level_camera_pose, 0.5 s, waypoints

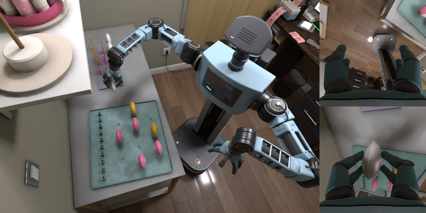R -255 942 724, -25 97 -8, 93 26 25, 33, tips 19 -24 131, 19 25 131, -19 25 131, -19 -25 131. L 311 837 246, 0 100 0, -70 0 72, 112, tips 19 66 131, 19 -66 131, -19 -66 131, -19 66 131. Base. Camera 1157, 3 86 52, 100 -3 0
R436736431475597492593526525033t500500500i500500500m500500500r500500500 L578709311500600500430500572112t500500500i500500500m500500500r500500500 B500500500

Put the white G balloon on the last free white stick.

R433739467475597493593526526017t500507498i500487496m500486496r500513496
